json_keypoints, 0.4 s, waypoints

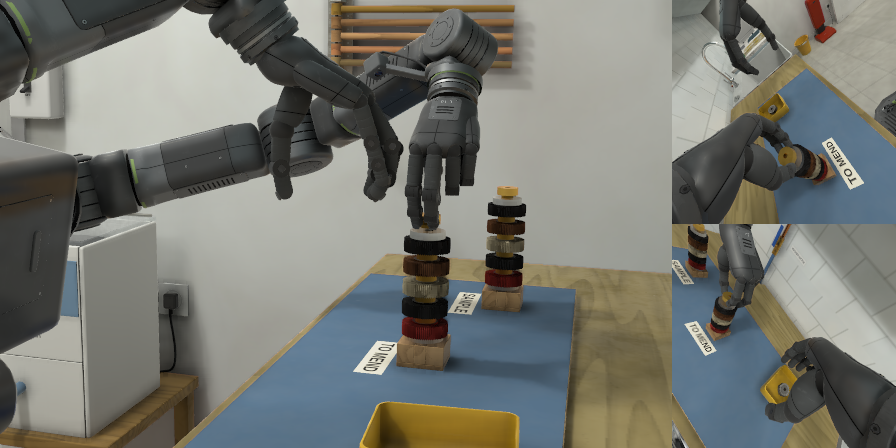R 539 -102 1120, 0 0 -100, 92 40 0, 67, tips 15 5 124, 21 87 125, 4 88 125, -12 88 122, -27 90 109. L 595 120 1059, 0 -1 -100, 0 100 -1, 21, tips 15 -29 124, 25 -65 125, 6 -65 125, -10 -43 56, -22 -42 51. Camera 766 -897 1233, -26 95 -18, 96 27 1
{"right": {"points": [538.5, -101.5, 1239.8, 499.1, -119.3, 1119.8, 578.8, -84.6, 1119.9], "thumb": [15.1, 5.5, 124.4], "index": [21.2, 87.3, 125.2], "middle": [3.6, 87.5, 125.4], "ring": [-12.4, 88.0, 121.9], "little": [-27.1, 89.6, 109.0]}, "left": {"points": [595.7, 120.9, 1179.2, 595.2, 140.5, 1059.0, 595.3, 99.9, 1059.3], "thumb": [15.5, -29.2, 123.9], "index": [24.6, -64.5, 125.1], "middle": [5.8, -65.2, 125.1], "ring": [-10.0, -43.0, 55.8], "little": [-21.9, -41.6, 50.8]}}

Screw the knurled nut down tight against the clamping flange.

{"right": {"points": [539.5, -102.2, 1239.7, 499.6, -119.1, 1119.7, 579.3, -84.7, 1119.7], "thumb": [15.2, 5.3, 124.4], "index": [21.1, 88.0, 125.2], "middle": [3.6, 87.7, 125.4], "ring": [-12.4, 88.2, 121.9], "little": [-26.9, 88.7, 109.3]}, "left": {"points": [595.5, 120.1, 1179.7, 595.1, 132.6, 1059.6, 595.3, 107.0, 1059.7], "thumb": [14.5, -46.2, 117.9], "index": [22.7, -54.9, 122.1], "middle": [5.4, -54.8, 121.1], "ring": [-10.2, -42.7, 55.7], "little": [-21.4, -41.3, 51.1]}}
